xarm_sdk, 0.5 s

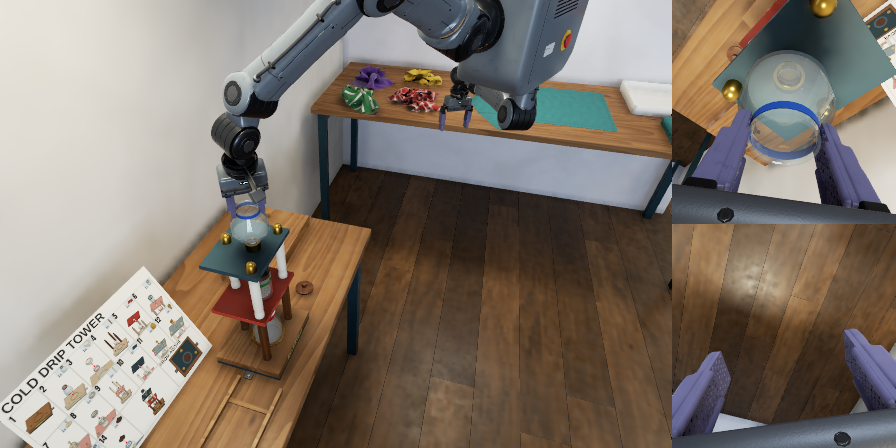R 329 -379 971, 0 0 -100, 58 82 0, 94. L 236 693 1191, 22 -13 -97, 49 87 -1, 53. Base. Camera -444 1124 1763, 54 -57 -62, -73 -68 -1
right.set_servo_cartesian([329.2, -379.5, 971.0, 179.8, -0.2, 144.8])
right.set_gripper_position(850)
left.set_servo_cartesian([236.1, 692.7, 1191.3, -179.7, 14.8, 150.9])
left.set_gripper_position(475)
base.move(0.0, 0.0, 0.0)

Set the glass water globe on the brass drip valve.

right.set_servo_cartesian([329.3, -379.4, 971.0, 179.8, -0.2, 144.8])
left.set_servo_cartesian([236.0, 692.7, 1184.3, -179.7, 14.9, 150.9])
left.set_gripper_position(620)
base.move(0.0, -0.1, 0.0)
